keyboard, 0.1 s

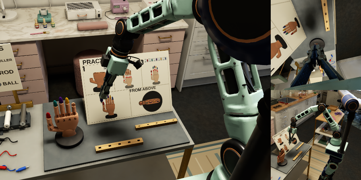R -89 657 784, -30 95 -9, 28 0 -96, 1. Base. Camera 901, 3 63 78, 100 -5 0

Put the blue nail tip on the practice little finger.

> a21 r6 s5 x1
